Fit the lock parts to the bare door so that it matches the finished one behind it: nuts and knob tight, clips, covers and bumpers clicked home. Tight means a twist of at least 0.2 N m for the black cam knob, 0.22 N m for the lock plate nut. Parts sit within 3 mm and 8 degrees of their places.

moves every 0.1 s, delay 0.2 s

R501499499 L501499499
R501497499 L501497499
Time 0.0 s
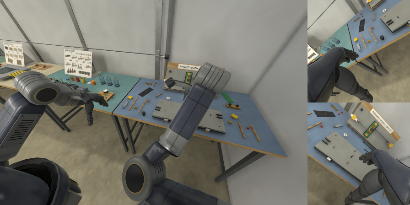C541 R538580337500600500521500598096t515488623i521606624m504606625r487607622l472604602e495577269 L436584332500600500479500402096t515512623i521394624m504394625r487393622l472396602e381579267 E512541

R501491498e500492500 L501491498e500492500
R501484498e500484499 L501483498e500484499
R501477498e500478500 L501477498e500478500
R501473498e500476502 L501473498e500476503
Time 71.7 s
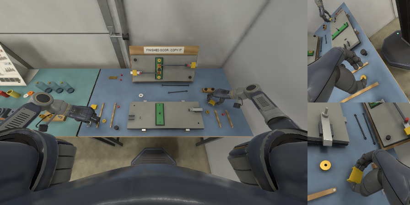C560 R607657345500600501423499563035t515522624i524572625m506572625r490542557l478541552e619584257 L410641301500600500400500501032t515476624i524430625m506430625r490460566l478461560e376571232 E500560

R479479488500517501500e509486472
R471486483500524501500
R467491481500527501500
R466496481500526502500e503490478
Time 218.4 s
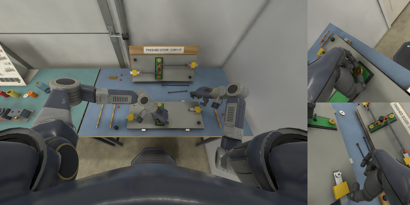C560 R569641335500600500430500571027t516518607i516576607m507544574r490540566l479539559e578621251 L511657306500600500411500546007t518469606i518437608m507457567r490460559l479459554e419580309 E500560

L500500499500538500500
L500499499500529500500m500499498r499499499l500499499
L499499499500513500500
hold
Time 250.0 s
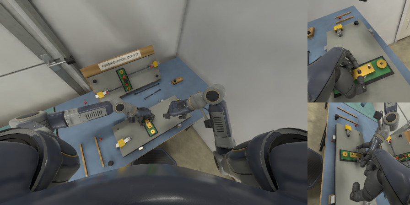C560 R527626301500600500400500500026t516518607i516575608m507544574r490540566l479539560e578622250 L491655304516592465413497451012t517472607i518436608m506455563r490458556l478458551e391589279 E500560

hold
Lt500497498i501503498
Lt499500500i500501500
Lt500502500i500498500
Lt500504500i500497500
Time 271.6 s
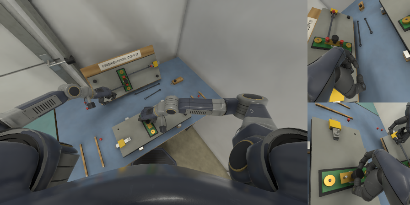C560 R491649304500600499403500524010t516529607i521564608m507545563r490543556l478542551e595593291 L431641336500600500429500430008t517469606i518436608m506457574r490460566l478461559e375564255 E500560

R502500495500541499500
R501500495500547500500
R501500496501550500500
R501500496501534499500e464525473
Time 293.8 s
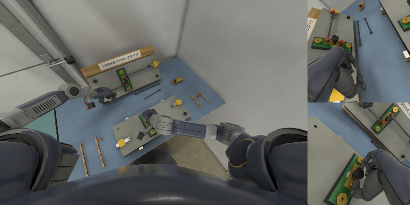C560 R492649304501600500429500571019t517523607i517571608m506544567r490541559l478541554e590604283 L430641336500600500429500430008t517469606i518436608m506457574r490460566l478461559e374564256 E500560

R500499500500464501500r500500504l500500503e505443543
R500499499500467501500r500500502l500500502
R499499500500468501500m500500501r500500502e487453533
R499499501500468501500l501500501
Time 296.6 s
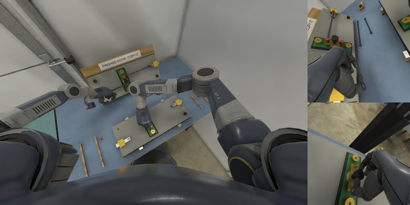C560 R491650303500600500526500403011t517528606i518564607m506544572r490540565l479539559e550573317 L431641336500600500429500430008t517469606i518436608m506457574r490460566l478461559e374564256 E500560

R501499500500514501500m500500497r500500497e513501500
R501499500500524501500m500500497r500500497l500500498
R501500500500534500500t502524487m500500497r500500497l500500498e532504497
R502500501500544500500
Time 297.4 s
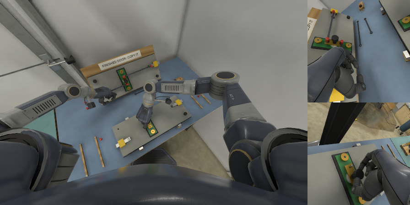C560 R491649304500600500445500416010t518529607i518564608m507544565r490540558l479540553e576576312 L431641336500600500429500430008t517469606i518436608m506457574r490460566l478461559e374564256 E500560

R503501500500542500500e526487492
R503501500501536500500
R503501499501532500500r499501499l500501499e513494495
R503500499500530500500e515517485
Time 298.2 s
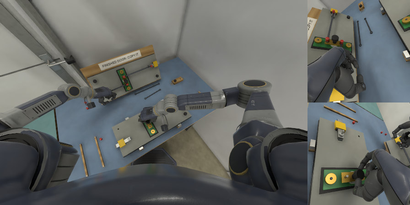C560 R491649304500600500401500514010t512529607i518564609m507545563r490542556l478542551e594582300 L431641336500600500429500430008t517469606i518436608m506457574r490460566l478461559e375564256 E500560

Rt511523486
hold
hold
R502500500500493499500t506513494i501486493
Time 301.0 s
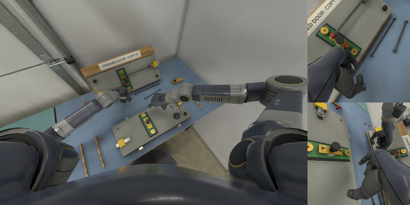C560 R508641328496598518400494508049t516503625i515591625m506544574r490540566l479539560e606562297 L457649349510599512507511401008t517469606i518436608m506457574r490460566l478461559e401608262 E500560

R535500546511492501500 L550518521503481490500e548514531
R535500548512492500500 L549518521502489490500e535502533
R535500548513491499500 L545517521501494489500e528496533
R535501549513491499500 L538513518500494490500
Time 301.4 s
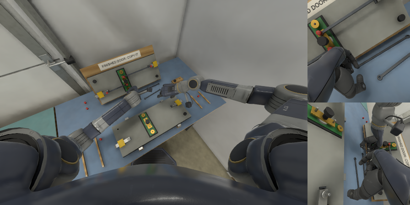C560 R522641349491594533400492495049t515503625i515591625m506544574r490540566l479539560e609572289 L478656359518596520545510411008t517469606i518436608m506457574r490460566l478461559e422616274 E500560

R534503549513492499500 L530510515499493492500
R533507546512493498500 L525508512499493493500
R529512540511494498500e481512514 L518505509499493494500
R521519529509496498500e481510513 L509502503
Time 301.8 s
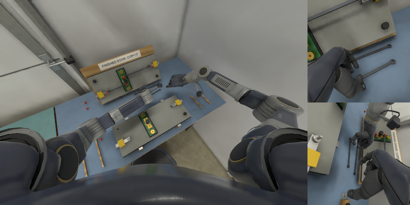C560 R538642372487586549402495482049t515503625i515591625m506544574r490540566l479539560e604582289 L495662366529593522554503416008t517469606i518436608m506457574r490460566l478461559e433614285 E500560

R513523518506497498500 L501500500500498499500
R505524507
R500520500 L499499498
R499510499
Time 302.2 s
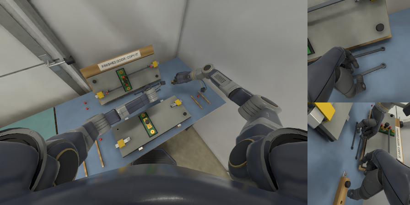C560 R547651384485581557403499475049t515503625i515591625m506544574r490540566l479539560e597587293 L499663368531592523559500419008t517469606i518436608m506457574r490460566l478461559e435613286 E500560

R500502499
hold
hold
hold
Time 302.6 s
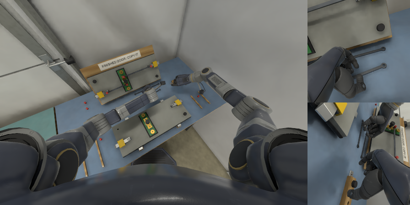C560 R547655384485581557403500476049t515503625i515591625m506544574r490540566l479539560e595589293 L499663368531592523559500419008t517469606i518436608m506457574r490460566l478461559e435613287 E500560

R499499499
R498498499 L498499499
L497499499
R498498499 L498500499
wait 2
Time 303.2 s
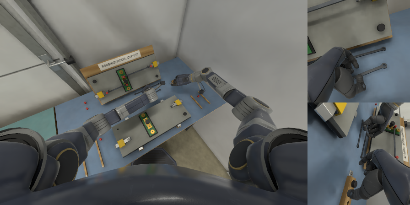C560 R546655384486581557403500476049t515503625i515591625m506544574r490540566l479539560e595589293 L498663368531592523559500419008t517469606i518436608m506457574r490460566l478461559e435613286 E500560

L500504500500501500500
L500509501
L500511500
L500510499
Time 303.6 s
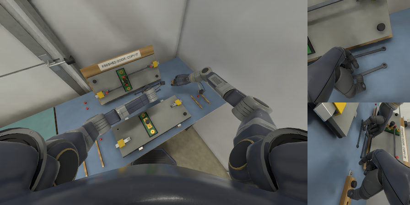C560 R546655384486581557403500476049t515503625i515591625m506544574r490540566l479539560e595589293 L498665368531592522559500419008t517469606i518436608m506457574r490460566l478461559e436613286 E500560

L500508499
L499505499
hold
hold
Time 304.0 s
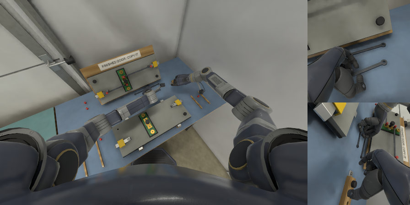C560 R546655384486581557403500476049t515503625i515591625m506544574r490540566l479539560e595589293 L499669369532592522558500419007t517469606i518436608m506457574r490460566l478461559e437613286 E500560

hold
L499501499t500496500i500505500
hold
hold
Li501505500
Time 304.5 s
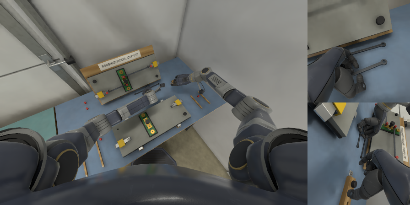C560 R546655384486581557403500476049t515503625i515591625m506544574r490540566l479539560e595589294 L499669369532592522558500419005t518468606i518438608m506457574r490460566l478461559e437613286 E500560

Lt500498500
Li501504501
Lt500498501i500504501
Lt499498500i499500500
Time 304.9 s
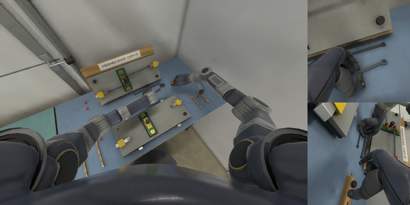C560 R546655384486581557403500476049t515503625i515591625m506544574r490540566l479539560e595589294 L499669369532592523558500419000t518464606i519443607m506457574r490460566l478461559e437613286 E500560

Lt500500499i500501499r500500499
Lt500498498i500503498m500500498r500500497l501499498
Lm500500497
Lt500497499m500500497r500500497l501500497
Lm500500497r500500497l500500498
Lm500500497r500500497l500500498
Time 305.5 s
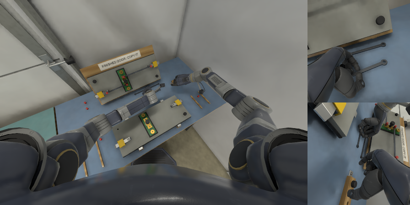C560 R546655384486581557403500476049t515503625i515591625m506544574r490540566l479539560e595589293 L499669369531592523558500419000t518464605i519445607m506457572r490460564l479460558e437613286 E500560

Li501504499m500500497r500500497l500500498
R500496499 L499498498
R500490499 L499494498m500500497r500499497l500499498
R499486499 L499486499i500503498e496497504
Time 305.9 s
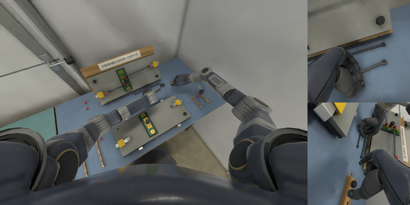C560 R546655384486581557403500476049t515503625i515591625m506544574r490540566l479539560e596589293 L499669369531592523558500419000t518464606i519445608m506457568r490460560l479460555e436614286 E500560

R499485498 L499477500t500498499i500502498m500499498r500499499e495496506
R499488498 L500473499m500499500e496496505
L500474498m500499501r500499501l500500501e497496505
L502476494i500502499m500500502e498497504
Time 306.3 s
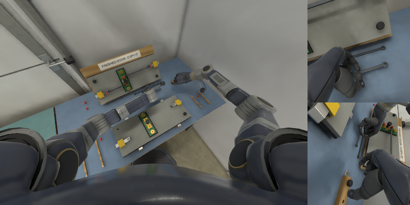C560 R546649384486581557403500476049t515503625i515591625m506544574r490540566l479539560e598586293 L499662369532592523558500419000t517464606i519445608m506456566r490459558l479459553e435612287 E500560

L506479488e500499501
L510484482e502501498
L512491478e503503497
L512496478e504503496
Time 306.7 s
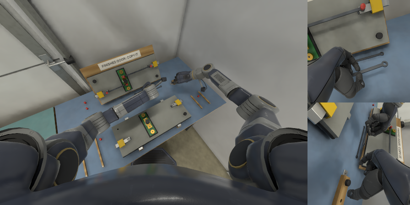C560 R546648384486581557403500476049t515503625i515591625m506544574r490540566l479539560e598586293 L501652365532592522558500419000t517464606i519445608m506456567r490458559l478459554e435612287 E500560

L510499480m500500501r500500501e504503496
L507500485
hold
hold
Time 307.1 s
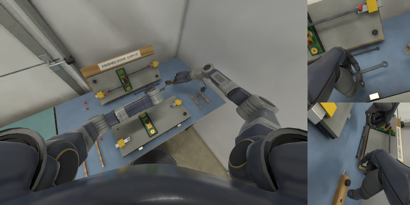C560 R546649384486581557403500476049t515503625i515591625m506544574r490540566l479539560e598586293 L505651356531592522558500419000t517464606i519445608m506456568r490458560l478459554e436614286 E500560

hold
L499499499
B500500501
B498505510
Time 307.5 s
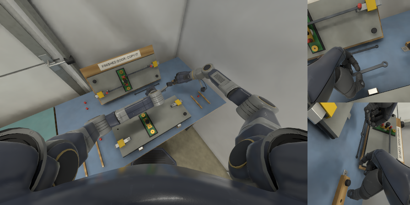C560 R546649384486581557403500476049t515503625i515591625m506544574r490540566l479539560e598586293 L506651356531592522558500419000t517464606i519445608m506456568r490458560l478459554e436614285 E500560

B494514527
B489522544
B486527555
B486529559
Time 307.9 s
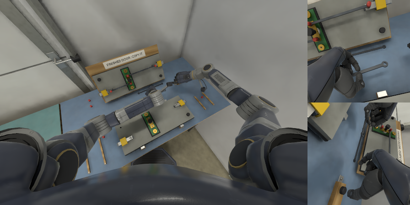C561 R545649384485581557403499476049t515503625i515591625m506544574r490540566l479539560e596586292 L505651355531593522559500419000t517464606i519445608m506456568r490458560l478459554e433614284 E500560

B487528556
B489523546
B493514530
B497505512
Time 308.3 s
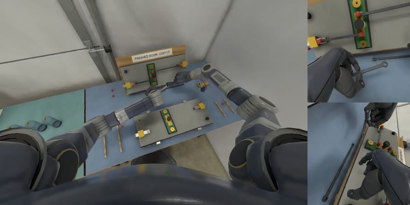C560 R547648384486581557403501476049t515503625i515591625m506544574r490540566l479539560e600586293 L507651356532592522558499419000t517464606i519445608m506456568r490458560l478459554e438614285 E500560

hold
hold
hold
hold
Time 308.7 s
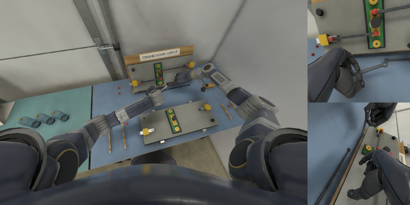C560 R546649384486581557403500476049t515503625i515591625m506544574r490540566l479539560e597586293 L506651356531592522558500419000t517464606i519445608m506456568r490458560l478459554e436614286 E500560

hold
hold
hold
hold
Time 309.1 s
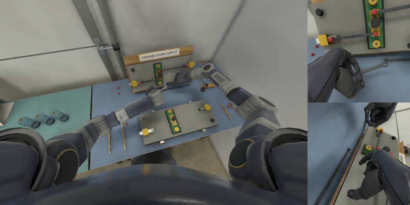C560 R546648384486581557403500476049t515503625i515591625m506544574r490540566l479539560e599586293 L506651356532592522558500419000t517464606i519445608m506456568r490458560l478459554e437614286 E500560

hold
L499489498
L499480496
L501478488500502499500
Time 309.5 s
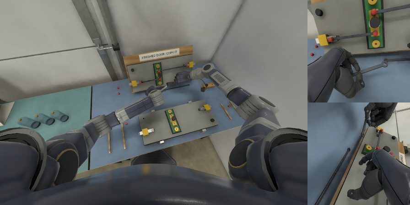C560 R546649384486581557403500476049t515503625i515591625m506544574r490540566l479539560e598586293 L506649355531592522558500419000t517464606i519445608m506456568r490458560l478459554e436614286 E500560

L503481477501505498500
L505486465501506497500e492508484
L507491457501507497500e492511478
L507495454501508496500e493514470
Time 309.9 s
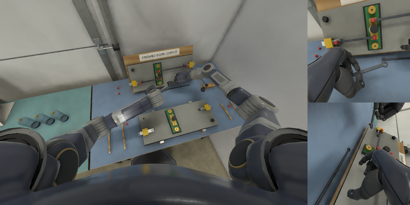C560 R546649384486581557403500476049t515503625i515591625m506544574r490540566l479539560e598586293 L508641346535591521553499415000t517464606i519445608m506456568r490458560l478459554e434616282 E500560

L508498453502509496500e493514464
L508500453502509496500t501497499e493512462
L508500453502509496500i501503499m500500499r499500499e490508467
L508499454502508496500e484500484
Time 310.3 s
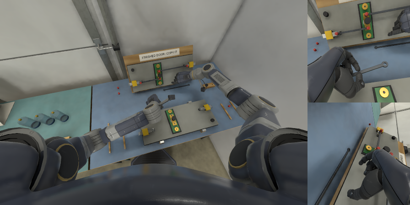C560 R546649384486581557403500476049t515503625i515591625m506544574r490540566l479539560e598586293 L511640326543588518542499409000t517464606i519445608m506456568r490458560l478459554e431621267 E500560

L508500455502508496500
L506503460502507496500i500503498
L505505466501506497500t501496499i500504498
L504508474501505498500t501496498m500500499r500500499l501500499
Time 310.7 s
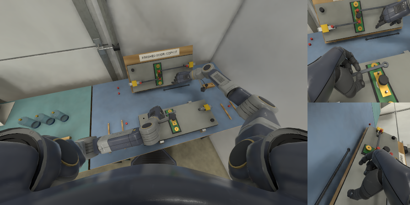C560 R546649384486581557403500476049t515503625i515591625m506544574r490540566l479539560e598586293 L515640307551585517531500405000t518464606i519445608m506456567r490458560l478459554e423620265 E500560

L502510481501504499500
L501507489
L500503496t500497498i501503498
L499500499499500500500m500500501r500500501l500500501
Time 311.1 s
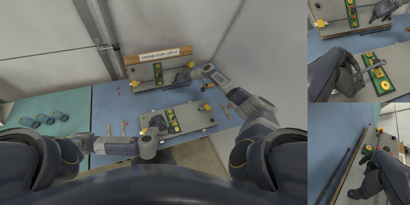C560 R546649384486581557403500476049t515503625i515591625m506544574r490540566l479539560e598586293 L517643299553583515526501403000t518464607i519445608m506456566r490458559l479460553e420618268 E500560

L499500499
Lt500497499
L499503499499501503500
L499507499498502507500
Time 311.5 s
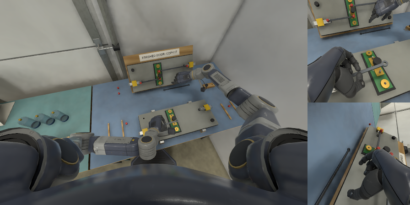C560 R546649384486581557403500476049t515503625i515591625m506544574r490540566l479539560e598586293 L517644298553584514526500403000t518464606i519445608m506456567r490458560l478460554e420618268 E500560

L498509499497503509500
L498509500497503509500
L498506500
L499502499499500502500
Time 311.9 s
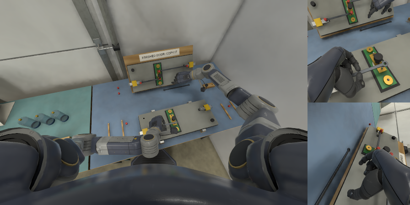C560 R546649384486581557403500476049t515503625i515591625m506544574r490540566l479539560e598586293 L516648298543590509522499403000t518464607i519445608m506456567r490458560l478460554e423619266 E500560

hold
hold
L499501499501500498500
L499503499501500497500
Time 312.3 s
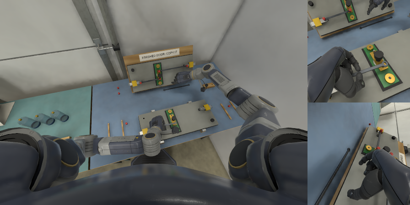C560 R546649384486581557403500476049t515503625i515591625m506544574r490540566l479539560e598586293 L516648298541591508522498403000t518464607i519445608m506456567r490458560l478460554e424620266 E500560

L500502499501497499500
L500500499500494501500
L500499499500496500500
L498501499501500498500
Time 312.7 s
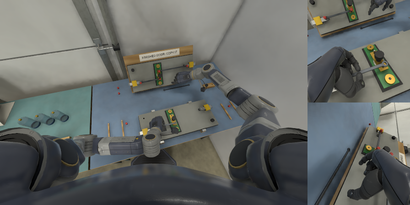C560 R546649384486581557403500476049t515503625i515591625m506544574r490540566l479539560e598586293 L516649298543590511527499404000t518464607i519445608m506456567r490458560l478460554e425620265 E500560

L497501499501500497500
L498501499
L500501498500500498500
hold
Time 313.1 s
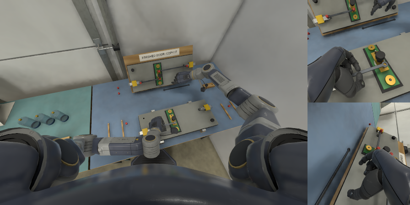C560 R546649384486581557403500476049t515503625i515591625m506544574r490540566l479539560e598586293 L516650299545589512528499404000t518464607i519446608m506456567r490458560l478460554e423619266 E500560

L500500499501499499500
hold
L500500499500501499500
L499500500
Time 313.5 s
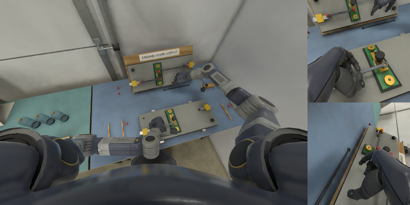C560 R546649384486581557403500476049t515503625i515591625m506544574r490540566l479539560e598586293 L516650298546588513528499404000t518464607i519446608m506456567r490458560l478460554e423619266 E500560

L498500500500501499500
L498500499501500498500
L499501498501500498500
L499501498501500498500
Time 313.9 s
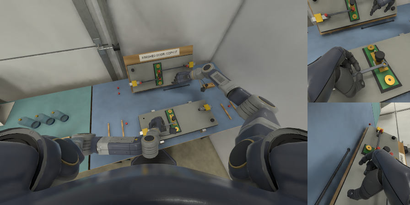C560 R546649384486581557403500476049t515503625i515591625m506544574r490540566l479539560e598586293 L516650299548587512527499404000t518464607i519446608m506456567r490458560l478460554e421618268 E500560

hold
L499500499500500499500
hold
Lt501497498i500502499m500500501
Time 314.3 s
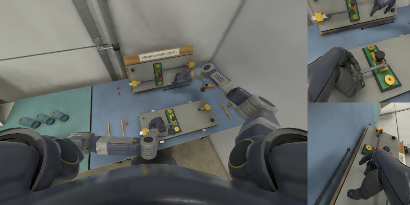C560 R546649384486581557403500476049t515503625i515591625m506544574r490540566l479539560e598586293 L516651298550586513527499404000t518464607i519446608m506456567r490458560l478460554e420617269 E500560

hold
L499500500498499500500
L499500500496499500500
L500501500496499502500
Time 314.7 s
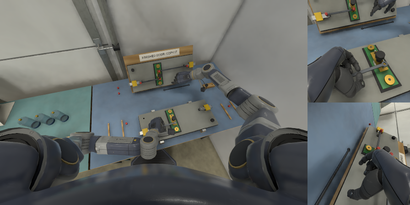C560 R546649384486581557403500476049t515503625i515591625m506544574r490540566l479539560e598586293 L516651299550586512527497404000t518464606i519445608m506456568r490458560l478460554e420618268 E500560

L500501500498499503500
L499501500499499503500
L499501499
L499501498500500501500
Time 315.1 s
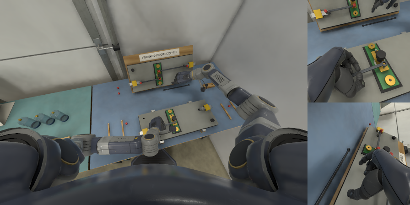C560 R546649384486581557403500476049t515503625i515591625m506544574r490540566l479539560e598586293 L516652299547588509529494405000t518464606i519445608m506456568r490458560l478460554e422619266 E500560

L498500499500501501500
L499500499500501501500
L500500499500501501500
L500500498500501501500
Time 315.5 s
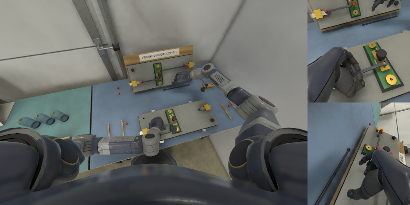C560 R546649384486581557403500476049t515503625i515591625m506544574r490540566l479539560e598586293 L515652299546589508528494404000t518464606i519445608m506456568r490458560l478460554e423619266 E500560

L500500499500500501500
L500500500500499501500
L500500500500499502500
L500501499499500502500
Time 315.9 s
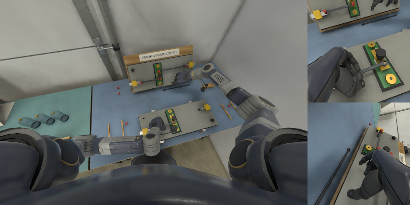C560 R546649384486581557403500476049t515503625i515591625m506544574r490540566l479539560e598586293 L516652299544589508528495404000t518464606i519445608m506456568r490458560l478460554e424620265 E500560

L499502499499500502500
hold
L499501499500500501500
hold
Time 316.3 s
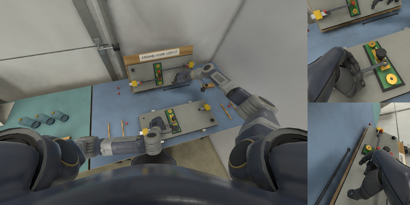C560 R546649384486581557403500476049t515503625i515591625m506544574r490540566l479539560e598586293 L516653299542591507529495404000t519464606i519445608m506456568r490458560l478460554e425621264 E500560

Lt500496499i501503499m500500499
Lt500496498i501504498r500500499l501500499
L499499499503500499500m500499498
L500498498505500499500m500499498r500499498l500499498
